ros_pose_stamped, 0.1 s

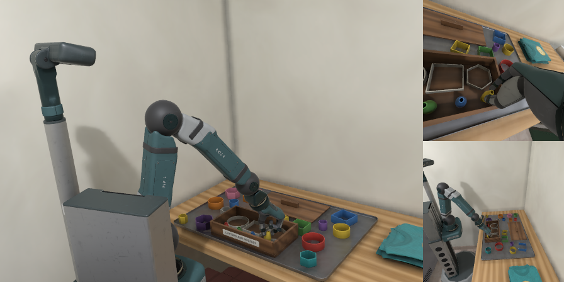R 395 -219 70, 7 25 -96, 54 -82 -18, 4, tips 15 34 124, 16 62 125, 6 45 67. Camera -779 -575 780, 87 40 -29, 39 -92 -8
pose: {position: {x: 0.3954, y: -0.2187, z: 0.0697}, orientation: {x: -0.951, y: -0.278, z: -0.070, w: 0.113}}
gripper: {position: 0.0044}
thumb: {thumb_x: 0.0150, thumb_y: 0.0339, thumb_z: 0.1241}
index: {index_x: 0.0159, index_y: 0.0619, index_z: 0.1250}
middle: {middle_x: 0.0064, middle_y: 0.0446, middle_z: 0.0667}

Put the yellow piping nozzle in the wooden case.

pose: {position: {x: 0.3959, y: -0.2191, z: 0.0688}, orientation: {x: -0.951, y: -0.278, z: -0.071, w: 0.113}}
gripper: {position: 0.0000}
thumb: {thumb_x: 0.0160, thumb_y: 0.0383, thumb_z: 0.1230}
index: {index_x: 0.0164, index_y: 0.0579, index_z: 0.1240}
middle: {middle_x: 0.0063, middle_y: 0.0445, middle_z: 0.0665}
